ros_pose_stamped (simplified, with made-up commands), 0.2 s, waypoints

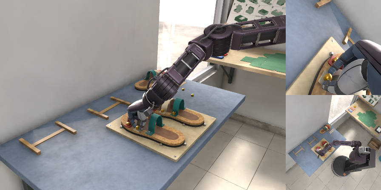R 620 4 44, -3 -10 -99, 89 -46 2, 6, tips 12 26 105, 13 52 106, 5 37 58, -8 35 52, -18 33 47. Base. Camera 521 714 513, 10 -89 -44, -99 -12 2
pose: {position: {x: 0.6196, y: 0.0039, z: 0.0440}, orientation: {x: 0.854, y: 0.517, z: -0.039, w: 0.033}}
gripper: {position: 0.0060}
thumb: {thumb_x: 0.0117, thumb_y: 0.0258, thumb_z: 0.1049}
index: {index_x: 0.0134, index_y: 0.0521, index_z: 0.1058}
middle: {middle_x: 0.0053, middle_y: 0.0368, middle_z: 0.0579}
ring: {ring_x: -0.0080, ring_y: 0.0350, ring_z: 0.0515}
little: {little_x: -0.0181, little_y: 0.0330, little_z: 0.0469}
base: {forward: 0.0000, left: 0.0000, turn_left: 0.000}

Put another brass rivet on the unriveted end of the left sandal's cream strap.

pose: {position: {x: 0.6196, y: 0.0039, z: 0.0444}, orientation: {x: 0.854, y: 0.517, z: -0.039, w: 0.033}}
gripper: {position: 0.0081}
thumb: {thumb_x: 0.0117, thumb_y: 0.0242, thumb_z: 0.1049}
index: {index_x: 0.0133, index_y: 0.0537, index_z: 0.1059}
middle: {middle_x: 0.0053, middle_y: 0.0367, middle_z: 0.0599}
ring: {ring_x: -0.0080, ring_y: 0.0350, ring_z: 0.0535}
little: {little_x: -0.0181, little_y: 0.0330, little_z: 0.0479}
base: {forward: 0.0000, left: 0.0001, turn_left: 0.000}
